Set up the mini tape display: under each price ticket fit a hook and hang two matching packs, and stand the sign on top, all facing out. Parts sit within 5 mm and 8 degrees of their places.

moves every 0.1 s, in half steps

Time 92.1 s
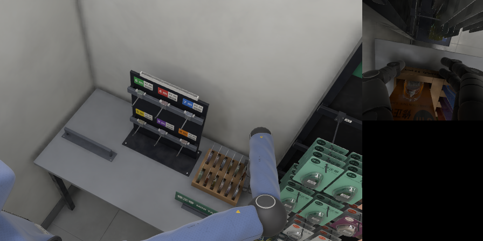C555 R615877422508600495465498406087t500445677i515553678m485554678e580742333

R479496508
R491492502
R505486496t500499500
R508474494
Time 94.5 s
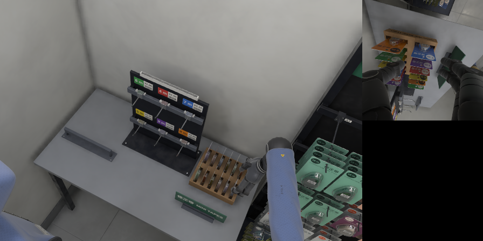C555 R593843407473595512468503405087t500445676i515554678m485554678e587733293

R496500498
hold
R497498500
hold
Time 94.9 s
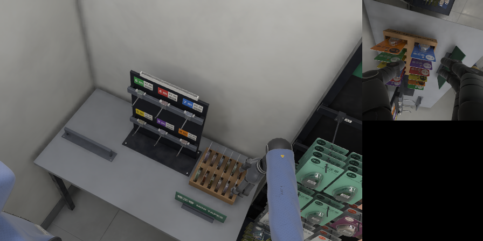C555 R593843406473595513468503405087t500445676i515554678m485554678e587733293

hold
hold
R499508498
R499522498
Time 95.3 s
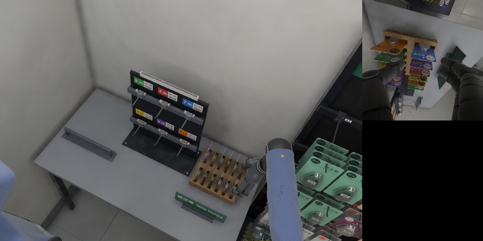C555 R593844407473595512468503405087t500445676i515554678m485554678e587733293

R499536498
R502540499
R500536500502500499500
R497528500
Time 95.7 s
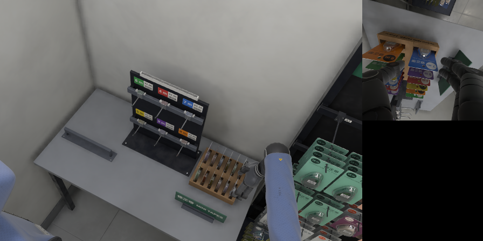C555 R594853407473595512469503405087t500445676i515554678m485554678e587737295

R496516498
R496508498
hold
R497498500
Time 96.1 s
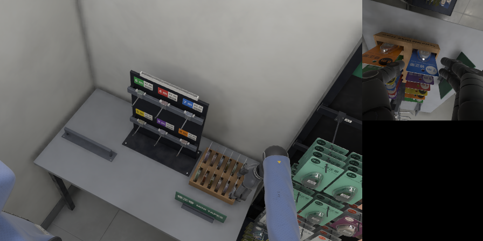C555 R594856406473595513469504405087t500445676i515554678m485554678e587738295

hold
hold
hold
R498496497t500505500i500496500m500495500
Ri500495500
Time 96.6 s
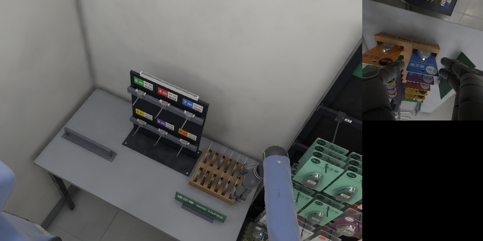C555 R594856406473595513468504405086t500445676i515553678m485554678e587739295

Rt500505500i500495500m500495500
Rt500505499i500495499m500495499
Rt500502500i500499500m500499500
Rt500505500i500496500m500496500
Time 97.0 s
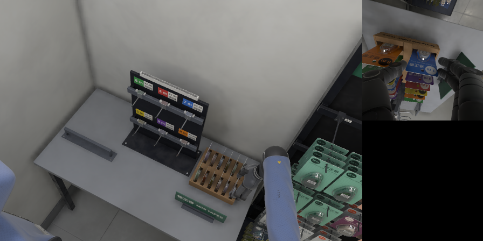C555 R594856406473595513468504405075t500451676i515548678m485548677e587739294

hold
Rt500505500i500496500m500494500
hold
hold
R497486500
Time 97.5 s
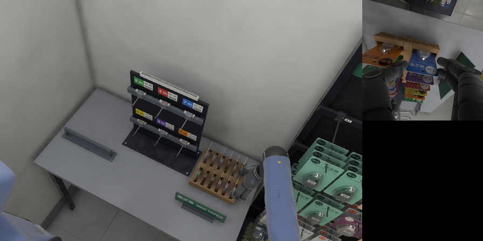C555 R594856406473595513469504405070t500453676i515544678m485548678e587739294

R497474500
R497458500
R497446500
R497438500e497472502
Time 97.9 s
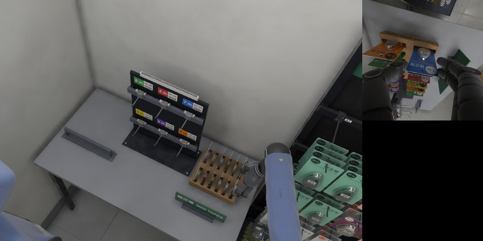C555 R594848406473595513468504405070t500453676i515544678m485547678e587736293

R496434498e497472502
R490422500498506501500
R484410505498514501500
R475402506500524500500
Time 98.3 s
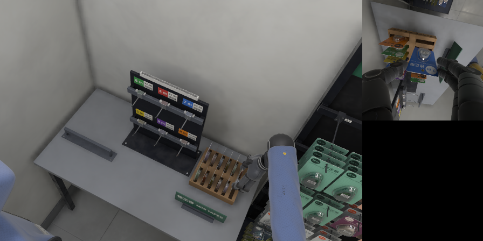C555 R592832407473595514463504407070t500453676i515544678m485547678e586730290

R463400507500530500500
R451402511500532500500e496476481
R442406516500534500500e495474486
R433416517498536501500e496480488
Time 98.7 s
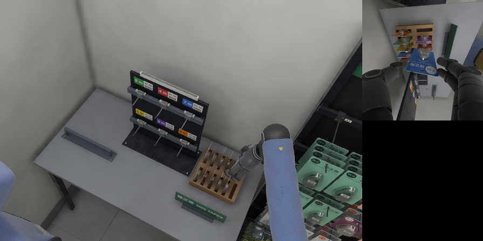C555 R585813409478595520445505417070t500453676i515544678m485547678e585725284

R425424516500536503500
R420434517501536502500
R419442518500536500500e496480505
R414450519500536503500e491460512
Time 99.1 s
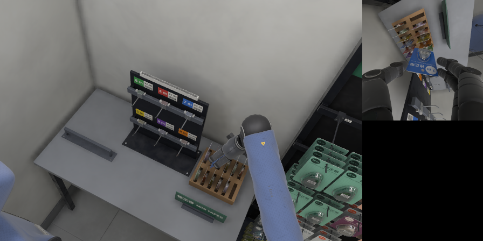C555 R566796414485595526421505439070t500453676i515544678m485547678e585720284

R411456521501536502500e489456516
R410462520501536502500e488456521
R414468519501536502500e486454528
R419476518501536502500e487460532
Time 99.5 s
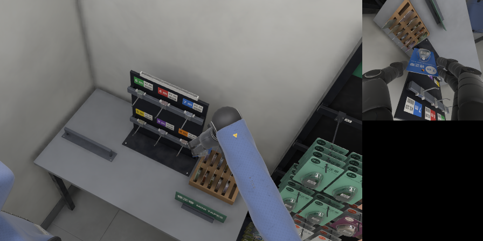C555 R548788419493595530407505463070t500453676i515544678m485547678e582709289

R419480518501536502500
R423484517500536500500
R432488516500536500500e480456547
R440492513500536503500e474444539
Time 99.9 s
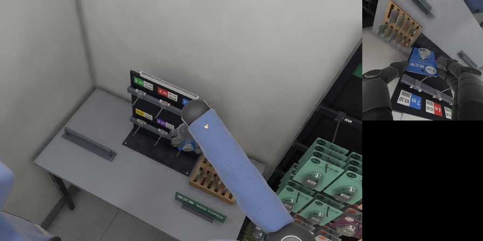C555 R532785423502595532401505490070t500453676i515544678m485547678e578699300

R447492509501536502500e475454541
R457496509501536502500e481470542
R469496508501536502500e476464538
R480498507500532500500e473456530
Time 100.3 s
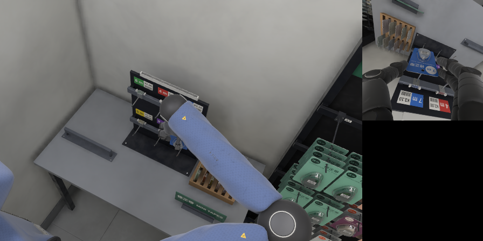C555 R523785426509595530402504518070t500453676i515544678m485547678e572689309

R489502506500526500500e479470526
R497508512500518500500
R503514520500508500500
R503512518
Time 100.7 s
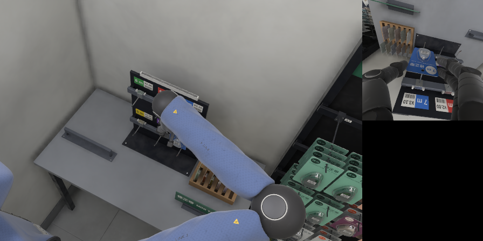C555 R522787429513595529405504532070t500453676i515544678m485547678e568684316

R500504510
R497500502502500499500
hold
hold
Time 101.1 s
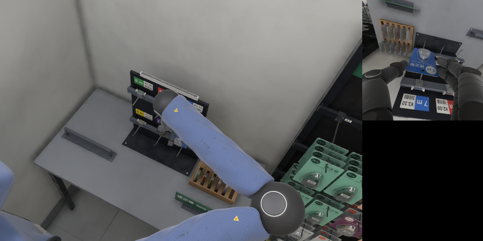C555 R522788430514595529405504532070t500453676i515544678m485547678e568685317

hold
R499506508
R499512518502498499500
R502514523
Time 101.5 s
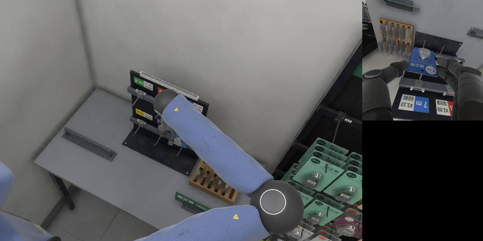C555 R523790432514595529405504532070t500453676i515544678m485547678e568686319

R504510522
R504508519
R506508518
R508504521e500506510
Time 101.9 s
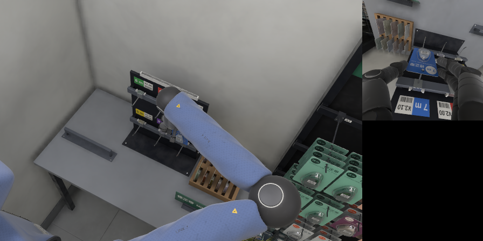C555 R525793437514595530405504531070t500453676i515544678m485547678e568688322

R511502524e498504511
R510498527e500506513
R512496529e499508516
R512496529e498506514
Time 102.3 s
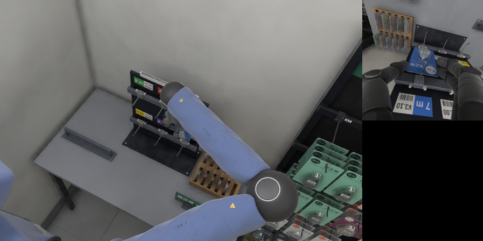C555 R528793443514595530405504531070t500453676i515544678m485547678e567688326

R510498523t500502500m500496500
R505496514t500501500m500499500
Rt500499500i500501500m500501500
Rt500498500i500503500m500502500
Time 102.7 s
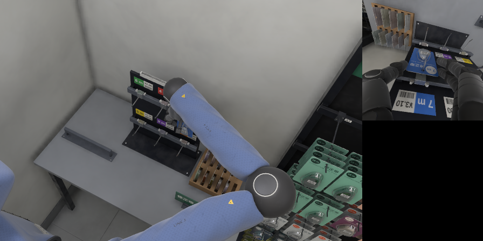C555 R530794447514595530405504531071t500453676i515544678m485548678e566688328

Rt500496500i500504500m500503500
Rt500495500i500505500m500504500
Rt500495500i500506500m500504500
hold
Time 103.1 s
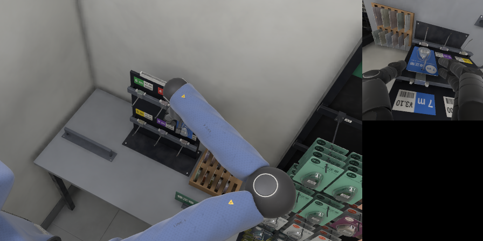C555 R529793447514594530405504531081t500448676i515549678m485552678e566688328

Ri500504500m500501500
hold
hold
hold
R489494486
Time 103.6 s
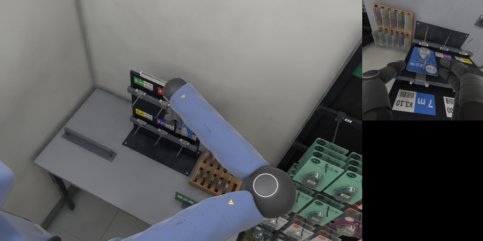C555 R529793446514594530405504531084t500446676i515552678m485553678e566688328

R481490467t500498500i500502500m500501500
R473488448500498500500
R472490436500494500500e515502454
R490500450500482500500e522514446
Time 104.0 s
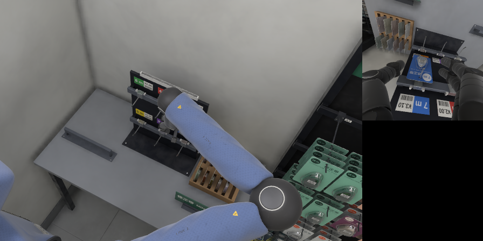C555 R525791435513594531404504528087t500444676i515554678m485554678e568687320

R514512472501470502500e530534443
R528522484501464502500
R530520487501462502500
R530522487501462502500
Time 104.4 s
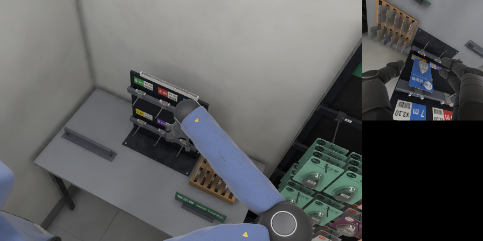C555 R531796431503594534400503501087t500444676i515554678m485554678e575695308

R535524484503464500500
R548532477503464500500e528552437
R562544473503462500500e525556434
R571550472503462500500e522556436
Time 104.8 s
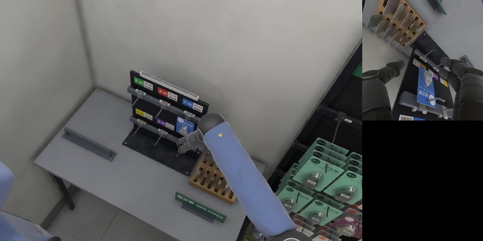C555 R543805426493593535404503472087t500444676i515554678m485554678e580705296

R576554471503464500500e525572439
R578554471503464500500e524578445
R579558469503462500500
R577556470503462500500
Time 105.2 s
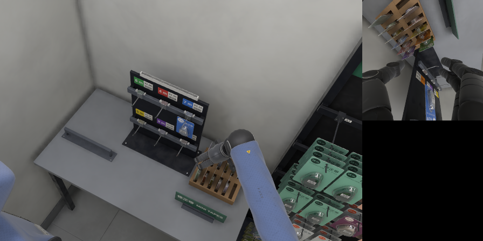C555 R561819420482593533416502446087t500444676i515554678m485554678e584720285

R576552471503464500500
R571548475504464499500e507540490
R565546474502464499500e507536500
R559544476502464499500e504520512
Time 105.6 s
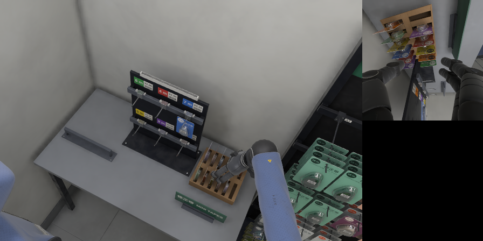C555 R575829414473592529432503427087t500444676i515554678m485554678e586727282

R551536482503464500500e504518522
R540526487503464500500e504522529
R529522488502464499500
R517516492502466499500
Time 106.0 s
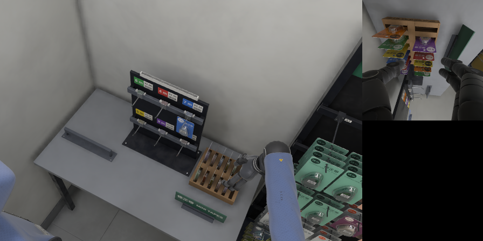C555 R585837410464591521457504410087t500444676i515554678m485554678e586730287

R509510498502472499500
R502516499502482499500
R499524498
R498522497
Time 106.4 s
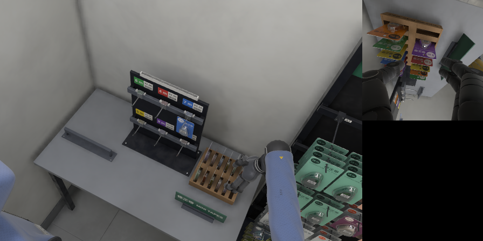C555 R586842410462591518468505405087t500444676i515554678m485554678e586730292

R497510500
R497502500
hold
hold
hold
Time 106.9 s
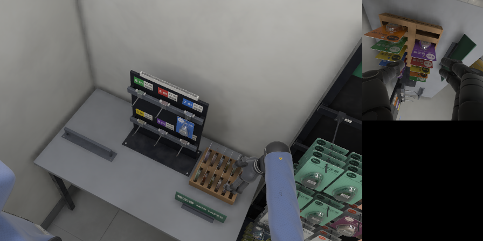C555 R586843410462591518468505406087t500444676i515554678m485554678e586731292

R497510500
R497524500
R499536498
R499542498
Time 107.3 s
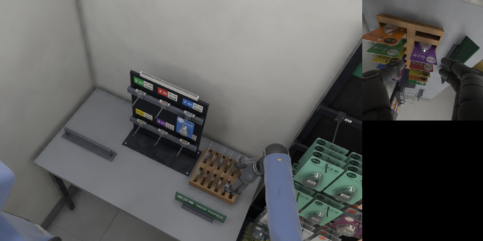C555 R586848410462591518468505406087t500444676i515554678m485554678e587733294

R497538500e502532513
R496528501e503532508
R496516501
R497508500
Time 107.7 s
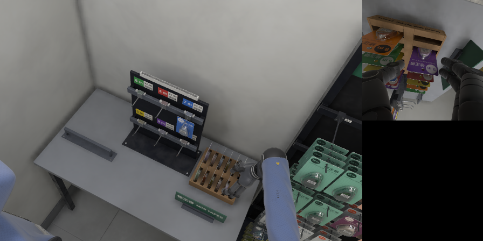C555 R586855410462591518468505406087t500444676i515554678m485554678e587738295

R496502498
hold
R497498500
hold
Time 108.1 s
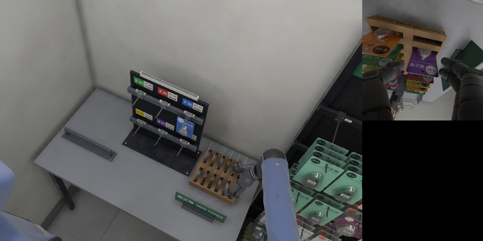C555 R586856410462591518467505406087t500444676i515554678m485554678e587739294

hold
hold
R499494498499498498500
Rt500505500i500495500m500496500
Rm500495500
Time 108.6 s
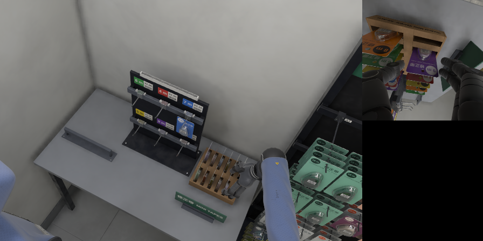C555 R586856410463591517468505405087t500444676i515554678m485554678e587738295

Rt500505500i500495500m500495500
Rt500505499i500495499m500495499
Rt500501500i500499500m500499500
Rt500504500i500497500m500497500
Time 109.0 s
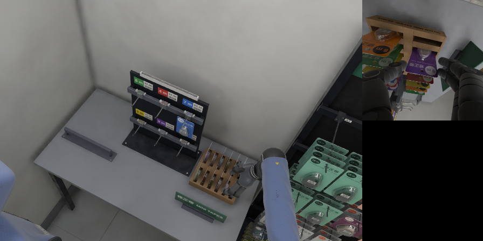C555 R586856410463591517468505405075t500451676i515548677m485548678e587738295

Rm500497500
Rt500505500i500496500m500495500
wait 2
Rm500495499
R499494498
R499486498
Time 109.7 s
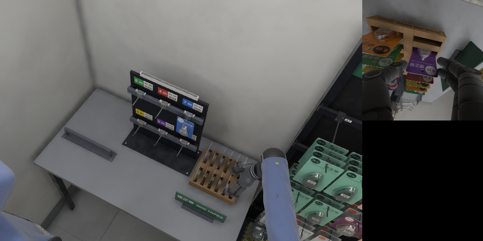C555 R586856410463591517468505405071t500452676i515544677m485547678e587738295

R497474500
R497458500
R496446498
R496438498
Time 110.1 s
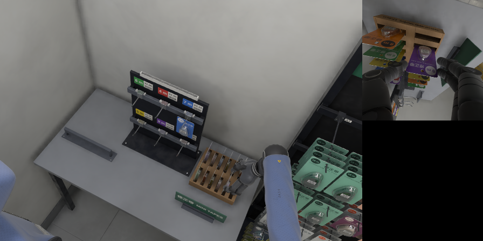C555 R586848410463591518468505405071t500452676i515544677m485547677e587736293

R496436498
R489426498500508500500
R476418495500518500500e498482467
R461420491500526500500e498488454
